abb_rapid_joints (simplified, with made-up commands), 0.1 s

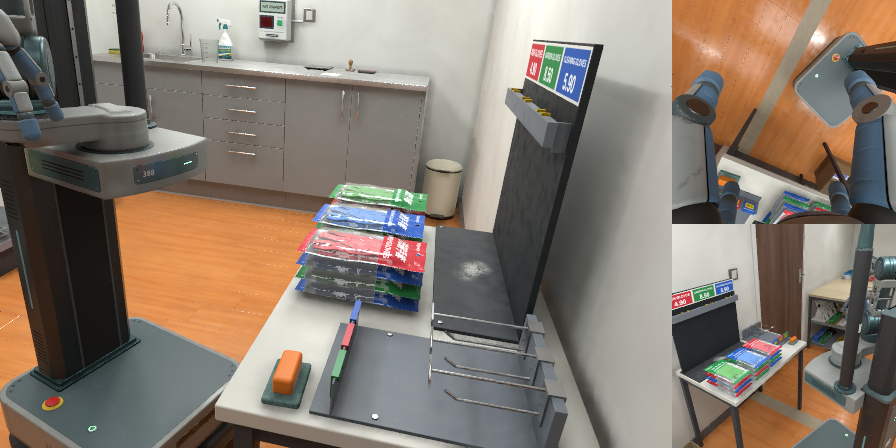R joints 102 -64 -15 122 0 74 -128, 220 -318 334, 0 0 -100, 0 100 0, 160, tips 0 -93 158, 93 0 158, 0 93 158, -93 0 158. Torso joints 574. Base. Camera 965 -684 489, -42 82 -38, 87 48 7
MoveAbsJ [102.3,-63.8,-15.4,121.7,-0.2,73.6,-128.4], v10, fine, tool0;
g_MoveTo 160.4;
Set_thumb [0.0,-93.3,157.6];
Set_index [93.1,0.0,157.6];
Set_middle [0.0,93.1,157.6];
Set_ring [-93.1,0.0,157.6];
Set_torso [573.7];
Set_base [0.0,0.0,0.0];

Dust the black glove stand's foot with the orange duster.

MoveAbsJ [102.3,-63.9,-15.4,121.8,0.0,73.7,-128.4], v400, fine, tool0;
Set_base [32.3,1.8,6.9];
